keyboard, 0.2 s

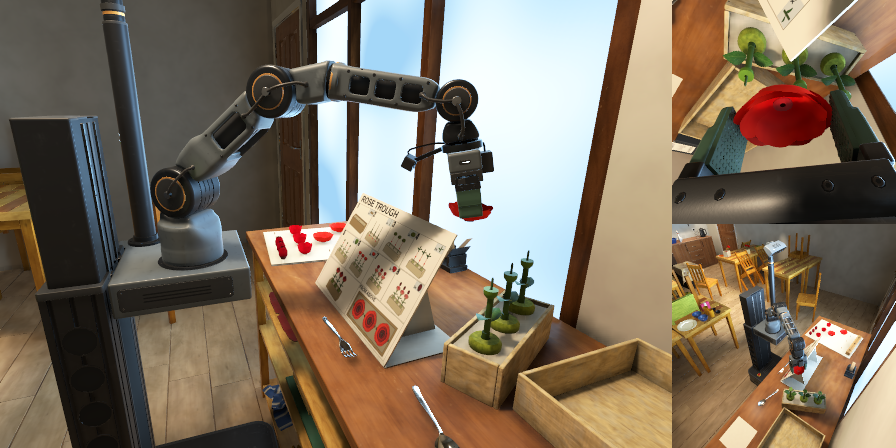R 247 172 705, 19 98 -4, 25 -1 97, 75. Base. Camera 500, 0 28 96, 100 0 0

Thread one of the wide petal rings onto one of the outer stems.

> d17 f29 s38 q1 x10
